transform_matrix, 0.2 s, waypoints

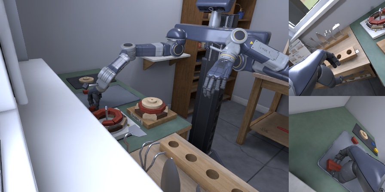R 604 -363 32, 0 0 -100, -8 -100 0, 21, tips 15 29 124, 23 65 125, 9 66 125, -10 40 59, -21 39 54. L 413 192 235, 0 0 -100, -100 0 0, 30, tips 15 -24 124, 24 -69 125, 7 -70 125, -10 -40 66, -22 -39 59. Base. Camera 1125 443 533, -69 -59 -42, -66 75 4
right matrix: 0.997 -0.076 0.000 0.604 -0.076 -0.997 -0.002 -0.363 0.001 0.002 -1.000 0.032; gripper: 0.021; thumb: 0.015 0.029 0.124; index: 0.023 0.065 0.125; middle: 0.009 0.066 0.125; ring: -0.010 0.040 0.059; little: -0.021 0.039 0.054
left matrix: -0.003 -1.000 -0.001 0.413 -1.000 0.003 -0.001 0.192 0.001 0.001 -1.000 0.235; gripper: 0.030; thumb: 0.015 -0.024 0.124; index: 0.024 -0.069 0.125; middle: 0.007 -0.070 0.125; ring: -0.010 -0.040 0.066; little: -0.022 -0.039 0.059
base: 0.000 0.000 0.000

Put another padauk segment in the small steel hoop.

right matrix: 0.997 -0.077 0.001 0.604 -0.077 -0.997 -0.002 -0.363 0.001 0.002 -1.000 0.060; gripper: 0.006; thumb: 0.021 0.070 0.104; index: 0.021 0.045 0.117; middle: 0.006 0.043 0.114; ring: -0.010 0.041 0.057; little: -0.021 0.040 0.052
left matrix: -0.003 -1.000 -0.001 0.413 -1.000 0.003 -0.003 0.192 0.003 0.001 -1.000 0.235; thumb: 0.015 -0.025 0.124; little: -0.021 -0.039 0.059
